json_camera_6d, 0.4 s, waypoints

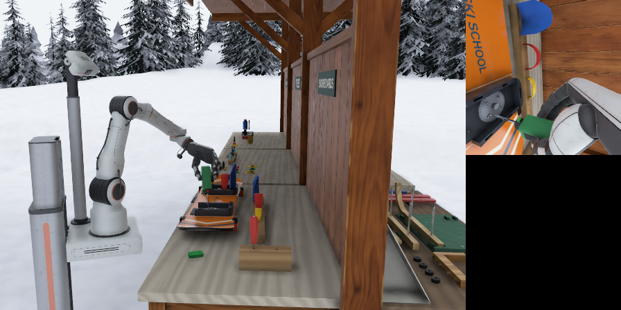R -128 109 2037, 10 77 -63, 98 3 19, 36, tips 19 36 176, 30 95 178, 6 93 178, -17 91 173, -39 91 155. Base. Camera 677, 0 -99 -17
{"arm": {"position": [-0.128, 0.109, 2.037], "rotation": [-0.165, 0.634, 0.756, 0.981, 0.025, 0.193], "gripper": 0.036, "thumb": [0.019, 0.036, 0.176], "index": [0.030, 0.095, 0.178], "middle": [0.006, 0.093, 0.178], "ring": [-0.017, 0.091, 0.173], "little": [-0.039, 0.091, 0.155]}, "base": [0.000, 0.000, 0.000]}

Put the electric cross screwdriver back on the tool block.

{"arm": {"position": [-0.130, 0.101, 2.036], "rotation": [-0.241, 0.633, 0.736, 0.951, 0.003, 0.309], "gripper": 0.021, "thumb": [0.019, 0.067, 0.167], "index": [0.030, 0.076, 0.172], "middle": [0.006, 0.085, 0.174], "ring": [-0.018, 0.089, 0.172], "little": [-0.039, 0.091, 0.155]}, "base": [0.000, 0.000, 0.000]}
